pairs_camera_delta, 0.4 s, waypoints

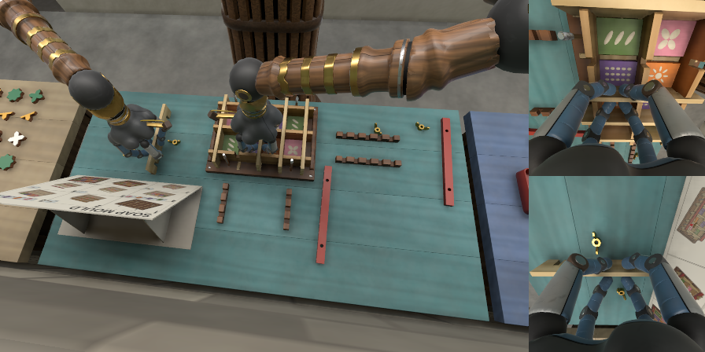R -352 -92 835, 6 33 94, -77 61 -16, 31, tips 0 -25 179, 26 0 179, 0 25 179, -26 1 178. L -12 -100 794, 6 32 95, -65 -71 28, 18, tips 0 19 178, 18 2 178, -2 -19 178, -20 -2 178. Base. Camera 1604, -6 -33 -94

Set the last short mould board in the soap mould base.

R: position x=+0 y=+1 z=+2 rotation rx=-0.1 ry=+0.0 rz=+0.0 index index_x=+0 index_y=+0 index_z=+0 middle middle_x=+0 middle_y=+0 middle_z=+0 ring ring_x=+0 ring_y=+0 ring_z=+0 | L: position x=+0 y=+0 z=+0 grip=+7 thumb thumb_x=+0 thumb_y=+3 thumb_z=+0 index index_x=+5 index_y=-2 index_z=+0 middle middle_x=+1 middle_y=-4 middle_z=+0 ring ring_x=-2 ring_y=+2 ring_z=+0 | base forward=+0 left=+0 turn_left=+0.0
